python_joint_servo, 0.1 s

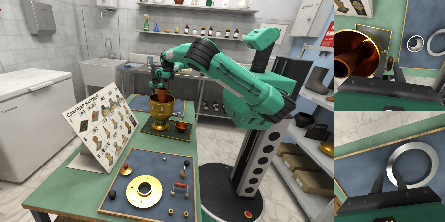R joints 103 58 -113 91 -83 78 -47, 620 -413 50, 0 0 -100, -98 21 0, 34. L joints 119 3 -106 85 121 -80 62, 536 -99 219, -1 -1 -100, -23 -97 1, 25. Torso joints 535. Base. Camera 557 852 541, -3 -90 -44, -100 0 8
right.servo_j([1.794, 1.012, -1.973, 1.584, -1.454, 1.354, -0.827])
right.gripper.move(0.034)
left.servo_j([2.073, 0.060, -1.842, 1.492, 2.104, -1.394, 1.083])
left.gripper.move(0.025)
torso.move(0.535)
base.move(0.000, 0.000, 0.000)

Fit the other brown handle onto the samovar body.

left.servo_j([2.120, 0.060, -1.812, 1.450, 2.150, -1.454, 1.056])
